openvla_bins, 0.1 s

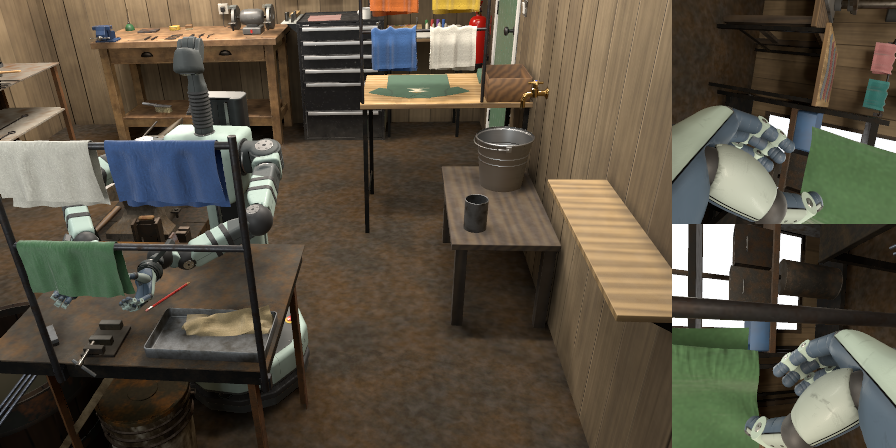R -664 156 1428, 36 -2 -93, -53 82 -22, 40, tips 13 13 104, 17 66 105, 3 66 105, -11 67 102. L -507 158 1404, -42 -8 -91, -37 -90 24, 40, tips 13 -13 104, 17 -66 105, 3 -66 105, -10 -66 102. Base. Camera 1724, -4 -88 -47

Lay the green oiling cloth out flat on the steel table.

127 129 125 128 128 128 127 128 128 128 128 128 128 128 128 128 128 128 128 128 129 125 128 128 128 126 128 128 128 128 128 128 128 128 128 128 128 128 128 128 128
